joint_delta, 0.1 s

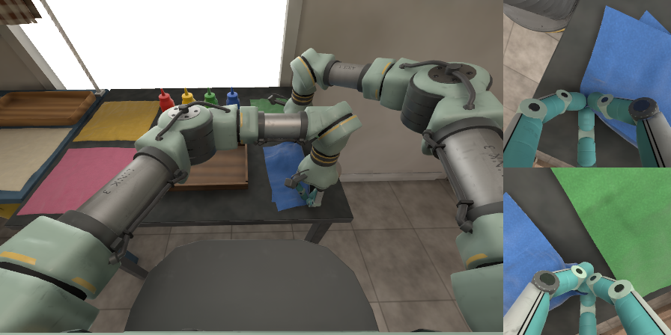R joints 95 18 -108 63 -108 88 -103, 641 -145 31, 9 -1 -100, 51 -86 5, 10, tips 0 -1 146, -13 1 140, -20 13 145. L joints 82 -12 -90 78 -129 111 115, 405 -159 14, -9 3 -100, 47 88 -2, 4, tips 0 9 144, 8 -6 144, -9 -6 143. Torso joints 279. Base. Head 0 50. Camera 103 -2 509, 64 0 -77, 0 -100 0

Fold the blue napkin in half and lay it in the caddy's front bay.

R503501500504500502501502t500510494i500490497m507495497 L506501502501503504499496t500496498i495504497m505504497 B500500500
